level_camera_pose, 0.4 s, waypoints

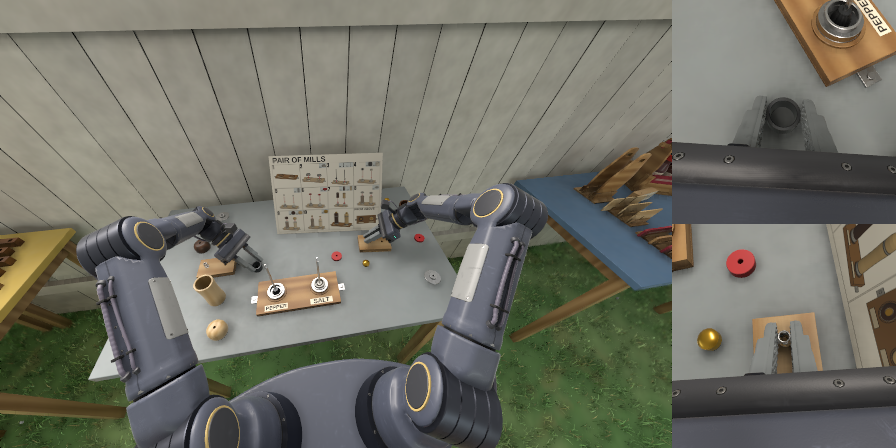R 118 653 533, -71 71 -2, -2 0 100, 12. L -280 665 427, 66 71 -26, -36 0 -93, 34. Base. Camera 696, 0 73 68, 100 0 0
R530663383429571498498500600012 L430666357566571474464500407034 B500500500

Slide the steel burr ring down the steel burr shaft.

R529663383429571498497500600000 L430665357566571474464499407000
